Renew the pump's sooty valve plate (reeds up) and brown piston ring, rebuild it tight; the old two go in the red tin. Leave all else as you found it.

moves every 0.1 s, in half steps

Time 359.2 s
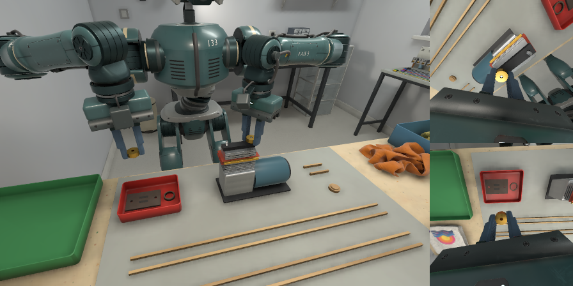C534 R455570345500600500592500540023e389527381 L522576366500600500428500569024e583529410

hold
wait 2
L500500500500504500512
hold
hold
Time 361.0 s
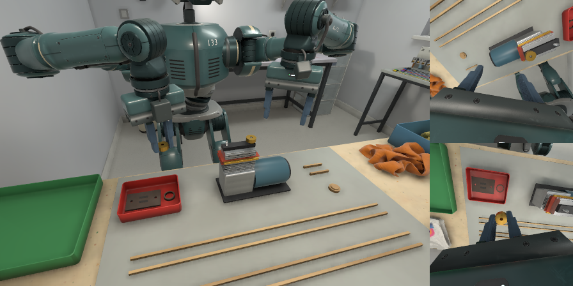C534 R470570349499600500584500554023e402525376 L541562368500600500411500545077e594524422

R594494530500470500500 L589516506500464500500e538508546
R594494530500470500500 L588520506502464499500
R596496529499470498500 L588520508499466498500
R593496528499470498500 L588524508499466498500
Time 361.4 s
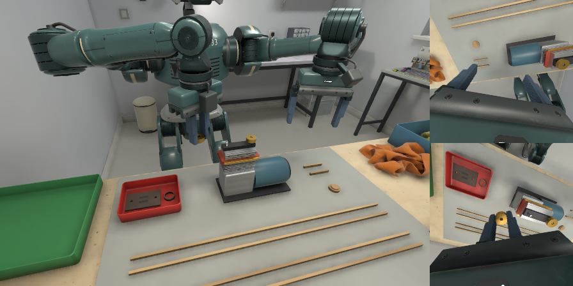C534 R490569356499600500570500571023e419523373 L560565369500600500402500520100e602526431

R589496527500472500500 L584524508500466500500
R572496523500476500500 L570522504500472500500
R550498516499484498500 L550516503500480500500
R526498507499492498500 L528510500
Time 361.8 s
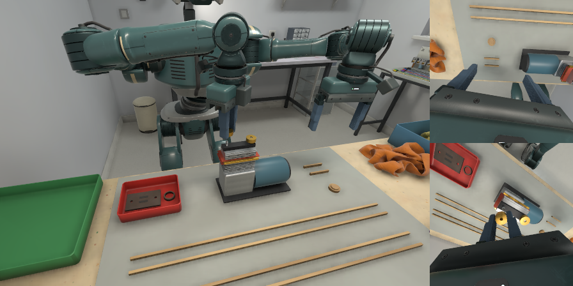C534 R508568361500600500555500584023e434523373 L577570370500600500400500497100e606530438

R510500503 L511504500500496500500
R502500499
hold
hold
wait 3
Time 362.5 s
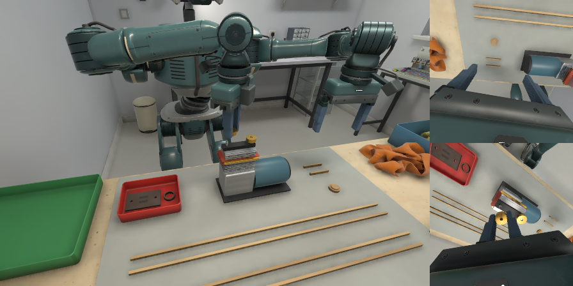C534 R510568362500600500554500584023e435523373 L579571370500600500400500495100e607530439

R493508505
R486518509
R486524507
R491522503
